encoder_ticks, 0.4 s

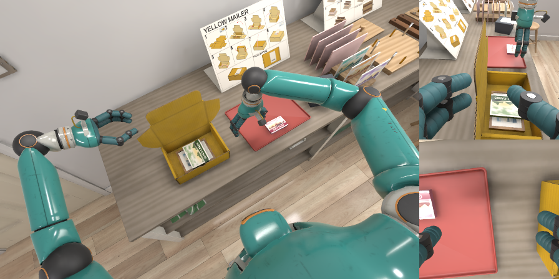R joints 69 52 -47 98 78 -101 -34, 484 -197 930, 0 1 -100, 3 100 1, 98, tips 0 -59 146, 12 57 147, -12 57 147. L joints 71 47 -24 55 119 -89 20, 596 170 1100, 2 -91 -42, -100 -1 -2, 36, tips 0 27 146, 12 -26 147, -12 -26 147. Torso joints 476. Base. Camera 158 70 1609, 45 -15 -88, -48 -87 -11
2834,2639,1514,3158,2932,894,1665,98,0,-59,146,12,57,147,-12,57,147,2861,2586,1779,2677,3398,1034,2278,36,0,27,146,12,-26,147,-12,-26,147,476,0,0,2048

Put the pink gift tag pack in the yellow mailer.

2726,2815,1558,3210,2975,959,1544,100,0,-59,146,12,58,147,-12,57,147,2861,2587,1780,2679,3399,1034,2279,36,0,27,146,12,-26,147,-12,-26,147,476,0,0,2048
